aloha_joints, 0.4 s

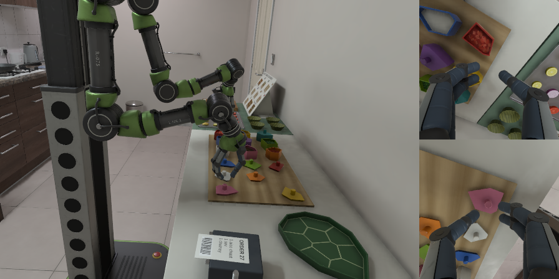R joints -4 -9 115 11 -74 160, 444 -182 917, -10 -4 -99, -91 -39 10, 31, tips 0 -25 146, 12 23 146, -12 24 147. L joints 17 9 105 -37 -112 -100, 468 390 976, 4 -10 -99, -37 92 -10, 32, tips 0 25 146, 12 -24 147, -12 -24 147. Torso joints 725. Base. Camera 364 -1033 1353, 2 94 -35, 100 0 6
[0.300, 0.152, 1.835, -0.647, -1.957, -1.747, 0.25, 0.000, 0.025, 0.146, 0.012, -0.024, 0.147, -0.012, -0.024, 0.147, -0.062, -0.153, 1.999, 0.199, -1.284, 2.799, 0.25, 0.000, -0.025, 0.146, 0.012, 0.023, 0.146, -0.012, 0.024, 0.147, 0.725, 0.000, 0.000, 0.000]

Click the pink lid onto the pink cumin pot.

[0.301, 0.151, 1.834, -0.646, -1.955, -1.747, 0.25, 0.000, 0.026, 0.146, 0.012, -0.024, 0.147, -0.012, -0.024, 0.147, -0.066, -0.154, 1.993, 0.194, -1.277, 2.800, 0.25, 0.000, -0.025, 0.146, 0.012, 0.024, 0.147, -0.012, 0.023, 0.146, 0.725, 0.000, 0.000, 0.000]
